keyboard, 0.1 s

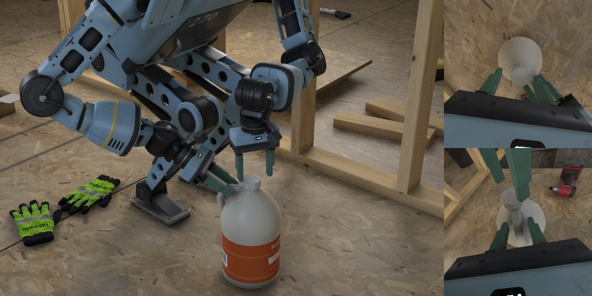R 6 823 1384, 80 55 -21, -25 0 -97, 40. L 67 774 1367, 1 100 0, -96 1 -29, 64. Camera 1081, -1 46 89, 100 2 0

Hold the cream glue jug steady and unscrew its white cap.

R> d1 r1 L> f1
